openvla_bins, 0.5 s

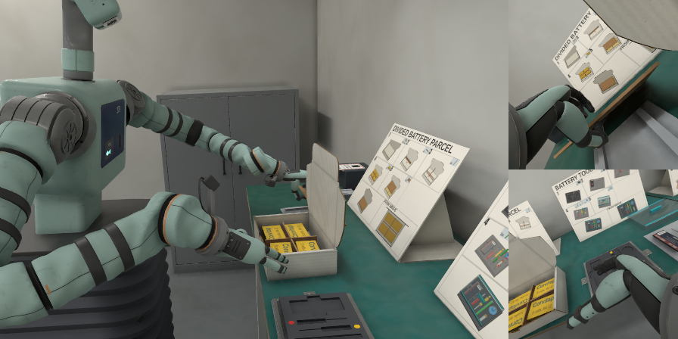R 10 146 751, 24 24 94, 85 42 -32, 81, tips 13 -10 103, 18 89 104, 3 90 105. L 175 84 1277, 44 85 29, -88 47 -3, 12, tips 14 -21 91, 15 -54 91, 5 -37 62. Base. Camera 463, -4 -97 -25

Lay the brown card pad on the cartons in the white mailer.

128 128 128 128 128 128 255 128 128 128 128 128 128 128 128 128 136 113 126 130 131 116 8 128 124 128 128 133 128 128 128 128 128 128 128
